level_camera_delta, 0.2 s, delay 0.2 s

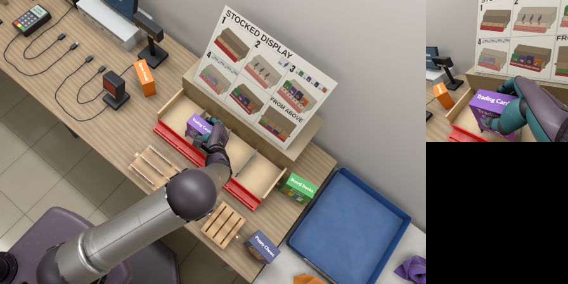R 34 1105 462, -51 72 47, 60 -10 80, 41, tips 15 18 124, 21 74 125, 4 73 125, -13 72 121, -28 71 109. Base. Camera 1322, 6 94 35, 100 -7 0

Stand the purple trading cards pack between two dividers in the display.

R500553500500500500485t499518496i500491498m500496499r500497499l500499500 B500500500
